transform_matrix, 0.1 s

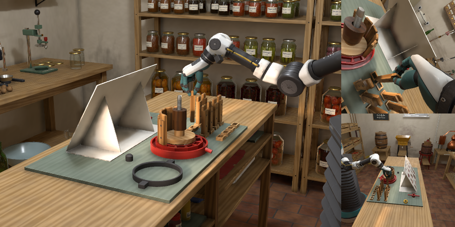R 582 -540 183, 3 -18 -98, 99 15 0, 5, tips 15 36 124, 24 56 125, 7 57 125, -10 42 56, -22 42 51. Base. Camera 473 1258 639, 10 -95 -29, -99 -11 0
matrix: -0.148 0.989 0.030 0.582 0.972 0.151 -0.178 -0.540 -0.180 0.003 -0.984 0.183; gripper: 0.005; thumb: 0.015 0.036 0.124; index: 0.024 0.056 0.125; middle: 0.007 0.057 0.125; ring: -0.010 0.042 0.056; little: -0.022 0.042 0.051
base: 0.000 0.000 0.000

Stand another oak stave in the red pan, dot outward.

matrix: -0.403 0.912 0.074 0.585 0.899 0.410 -0.154 -0.515 -0.171 0.004 -0.985 0.185; gripper: 0.000; thumb: 0.016 0.045 0.121; index: 0.023 0.052 0.124; middle: 0.006 0.053 0.124; ring: -0.011 0.043 0.056; little: -0.021 0.042 0.051
